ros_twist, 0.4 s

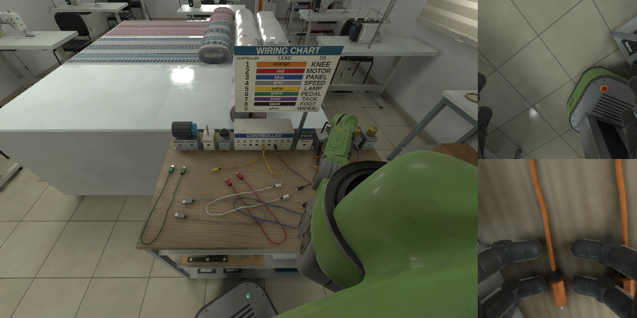R 409 -699 0, 10 -10 -99, -70 70 -14, 23, tips 19 -20 131, 18 19 131, -18 19 131, -18 -19 131. L 299 499 26, 0 0 -100, 38 -93 0, 126, tips 18 74 147, 18 -74 147, -18 -74 147, -18 74 147. Base. Head -30 50. Camera 98 -39 708, 56 -32 -76, -50 -87 0

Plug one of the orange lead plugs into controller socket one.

right_twist: {linear: {x: 0.004, y: -0.004, z: 0.004}, angular: {x: -0.01, y: 0.02, z: 0.13}}
right_gripper: {position: 0.024}
right_thumb: {thumb_x: 0.000, thumb_y: 0.000, thumb_z: 0.000}
right_index: {index_x: 0.000, index_y: 0.000, index_z: 0.000}
right_middle: {middle_x: 0.000, middle_y: 0.000, middle_z: 0.000}
right_ring: {ring_x: 0.000, ring_y: 0.000, ring_z: 0.000}
left_twist: {linear: {x: 0.000, y: 0.000, z: 0.000}, angular: {x: 0.00, y: 0.00, z: 0.00}}
left_gripper: {position: 0.126}
left_thumb: {thumb_x: 0.000, thumb_y: 0.000, thumb_z: 0.000}
left_index: {index_x: 0.000, index_y: 0.000, index_z: 0.000}
left_middle: {middle_x: 0.000, middle_y: 0.000, middle_z: 0.000}
left_ring: {ring_x: 0.000, ring_y: 0.000, ring_z: 0.000}
cmd_vel: {linear: {x: 0.000, y: 0.000}, angular: {z: 0.000}}
head: {pan: 0.00, tilt: 0.00}
